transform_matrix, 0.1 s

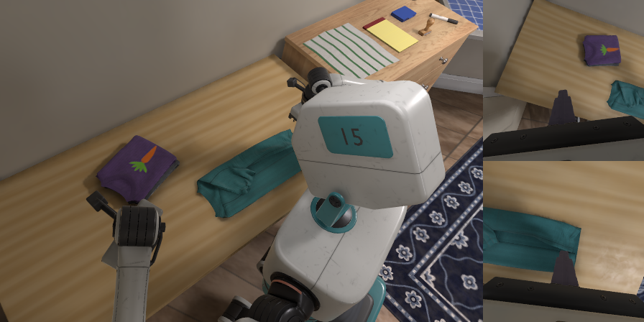R 298 -374 72, 0 0 -100, -26 -97 0, 0. L 398 294 251, 33 -9 -94, 16 -98 15, 0. Base. Camera 85 451 1027, 26 -52 -81, -81 -57 10
right matrix: 0.965 -0.262 0.002 0.298 -0.262 -0.965 -0.004 -0.374 0.003 0.003 -1.000 0.072; gripper: 0.000
left matrix: 0.930 0.159 0.332 0.398 0.198 -0.976 -0.087 0.294 0.311 0.146 -0.939 0.251; gripper: 0.000
base: 0.000 0.000 0.000

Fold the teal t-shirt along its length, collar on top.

right matrix: 0.963 -0.270 0.002 0.295 -0.270 -0.963 -0.004 -0.376 0.003 0.003 -1.000 0.072
left matrix: 0.930 0.155 0.333 0.400 0.194 -0.977 -0.088 0.290 0.311 0.146 -0.939 0.251
